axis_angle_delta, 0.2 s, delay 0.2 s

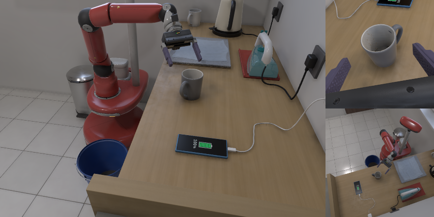R 400 501 871, 72 43 -55, 51 -86 -1, 110. Camera 1213 559 1268, -78 -14 -61, -18 98 0

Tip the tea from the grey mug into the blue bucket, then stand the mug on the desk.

position: -2.4 -1.3 4.2; rotation: -0.33 -0.06 -0.94 0.1
